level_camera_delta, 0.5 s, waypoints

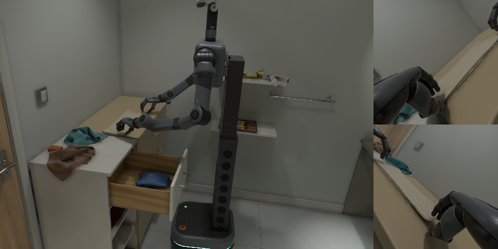R -272 752 2050, -48 87 -11, -85 -49 -18, 23, tips 17 27 124, 25 66 125, 6 67 125, -14 67 121. L -353 751 1675, -42 87 27, 73 50 -46, 23, tips 17 -27 124, 25 -66 124, 6 -67 124, -14 -67 121. Base. Camera 1735, 2 38 92, 100 -5 0

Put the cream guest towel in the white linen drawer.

R514482497502496491501t500500500i500500500m500500500r500500501 L513483491497503495501t500500500i500500500m500500500r500501500 B500500500
